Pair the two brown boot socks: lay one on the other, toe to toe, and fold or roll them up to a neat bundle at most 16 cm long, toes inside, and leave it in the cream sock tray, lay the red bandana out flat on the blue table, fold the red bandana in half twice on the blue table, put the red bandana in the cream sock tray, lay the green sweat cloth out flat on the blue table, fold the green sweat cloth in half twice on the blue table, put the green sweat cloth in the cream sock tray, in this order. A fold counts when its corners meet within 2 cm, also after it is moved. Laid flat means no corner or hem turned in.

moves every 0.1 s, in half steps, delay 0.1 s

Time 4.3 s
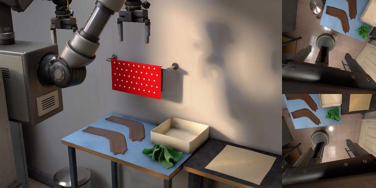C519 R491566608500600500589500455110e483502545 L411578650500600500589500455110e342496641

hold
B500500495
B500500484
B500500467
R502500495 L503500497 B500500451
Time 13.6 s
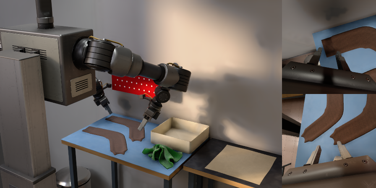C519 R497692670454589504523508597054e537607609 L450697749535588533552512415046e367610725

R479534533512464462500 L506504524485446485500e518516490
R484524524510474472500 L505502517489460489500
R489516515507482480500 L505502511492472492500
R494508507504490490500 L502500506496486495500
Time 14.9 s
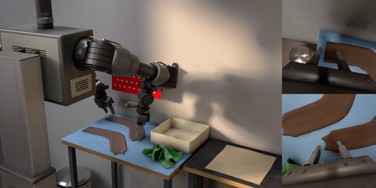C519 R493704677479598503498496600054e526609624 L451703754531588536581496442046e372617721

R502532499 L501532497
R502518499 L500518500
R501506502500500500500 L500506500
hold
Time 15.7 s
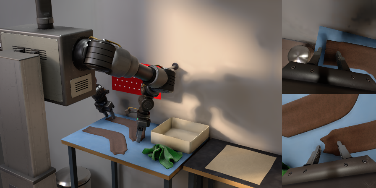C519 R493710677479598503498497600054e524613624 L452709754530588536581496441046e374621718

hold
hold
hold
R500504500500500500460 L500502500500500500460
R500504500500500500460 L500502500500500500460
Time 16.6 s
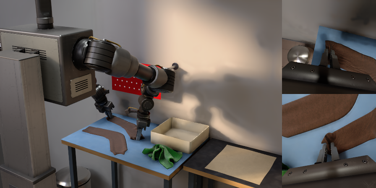C519 R493710677479598503498496600013e523613624 L452709753531588536581496441003e374621718

R501504497500500500492
R499504498500500500490
R499504498498500501494
R502504499497500499495
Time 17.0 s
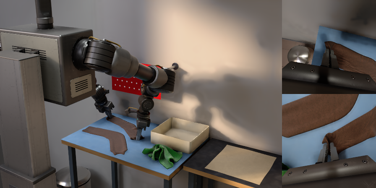C519 R493710677479598503498496600017e524613624 L452709753531588536581496441003e374621718

R500504500499500498491
R499504498500500500495
hold
hold
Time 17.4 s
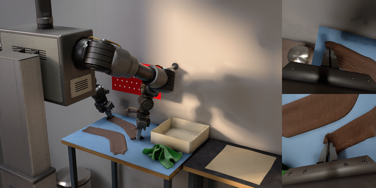C519 R493710677479598503498496600003e524613624 L452709753531588536581496441003e374621718

hold
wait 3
R497488493 L493488494501498502500
R490472482497498499500 L486472482e480484515
R482460468 L476460464500496500500
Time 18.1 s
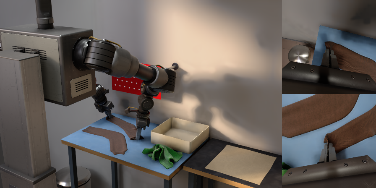C519 R492709676479598503498496600003e524613624 L451708752530588537581497442003e373621719

R470458454498496501500 L467458447500496500500
R463470442498494501500 L455470430501496502500
R457482433499494503500 L451482421502494504500
R453492429499494503500 L447494414501494502500e461516495
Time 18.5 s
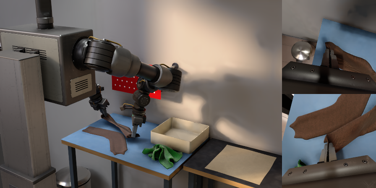C519 R486701666479598501494497600003e530610619 L443701740528588538583497444003e364619721

R454496431498494501500 L447496416501494502500e466516492
R454502432498494501500 L447502416501494502500e472524486
R458508435498494501500 L450510421501494502500e480530478
R463520444497494499500 L456522432501494502500e484532478
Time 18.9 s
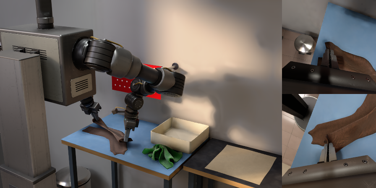C519 R476701652478598500490498600003e532613612 L433700723526588540585499448003e356623720

R470530454497496499500 L466530445501496502500e487528479
R478532468497498499500 L477534460501496502500
R486528478497498499500 L484530472
R494516490 L489518485
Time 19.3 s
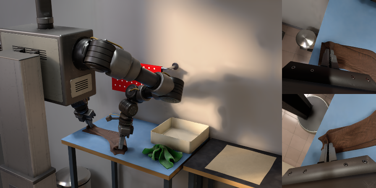C519 R471707643479598498488500599003e531619609 L426706712523588541587500450003e353629715

hold
L500500500
R500500500
hold
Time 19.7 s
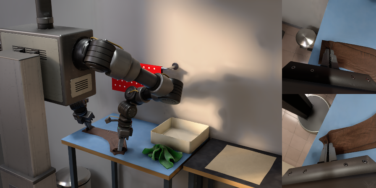C519 R470708642480598497487500599003e530620609 L425708711523588541587500450003e352630715

L500500500
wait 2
R500500500500500500540 L500500500500500500540
R500500500500500500540 L500500500500500500540
R500500500500500500540 L500500500500500500540
R499500498500500500540 L500500500500500500540
